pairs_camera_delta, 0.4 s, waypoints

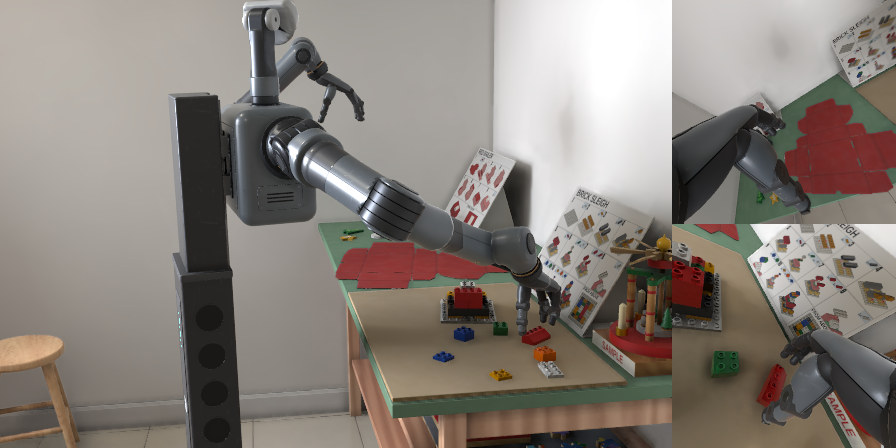R 431 213 1731, 3 98 21, 74 -16 65, 78, tips 17 -1 124, 28 94 125, 6 94 124, -13 40 67. L 15 -309 2332, 3 98 21, -96 9 -26, 96, tips 17 13 122, 29 -106 123, 6 -107 125, -18 -107 121. Base. Camera 629, -3 -98 -21

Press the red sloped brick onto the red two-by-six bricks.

R: position x=+1 y=+21 z=+4 grip=-8 thumb thumb_x=+0 thumb_y=+2 thumb_z=-1 index index_x=-1 index_y=-7 index_z=+0 middle middle_x=+0 middle_y=-5 middle_z=+0 ring ring_x=+0 ring_y=+0 ring_z=+0 | L: position x=+0 y=+0 z=+0 | base forward=+0 left=+0 turn_left=+0.1
